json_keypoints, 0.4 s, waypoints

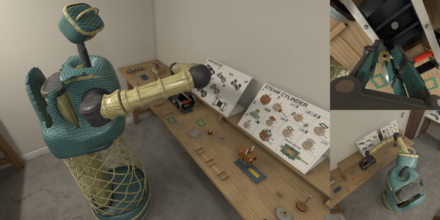R 606 175 115, 1 -1 -100, 79 -61 1, 24. Base. Camera 226 -985 883, 19 78 -60, 96 -26 -4
{"arm": {"points": [604.6, 176.3, 234.6, 588.3, 188.2, 114.3, 623.1, 161.5, 115.0]}, "base": [0.0, 0.0, 0.000]}

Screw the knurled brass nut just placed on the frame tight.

{"arm": {"points": [604.9, 175.9, 234.5, 598.0, 180.6, 114.4, 613.8, 168.4, 114.7]}}
